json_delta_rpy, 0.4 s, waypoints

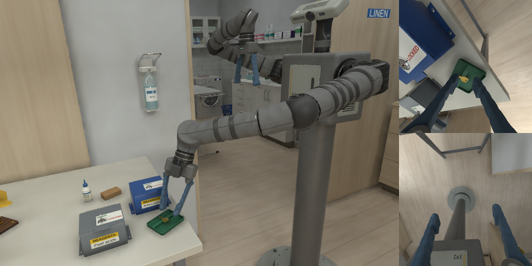R 327 -94 398, 0 0 -100, 11 -99 0, 124. L 757 172 45, 37 11 -92, -71 67 -20, 34. Camera 878 872 521, -30 -90 -30, -94 33 -5

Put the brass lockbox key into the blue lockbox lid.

{"right": {"position": {"x": 0.1, "y": 0.0, "z": 0.0}}, "left": {"position": {"x": 7.8, "y": 9.2, "z": 4.3}, "rotation": {"roll": -29.2, "pitch": 14.0, "yaw": 20.6}}}
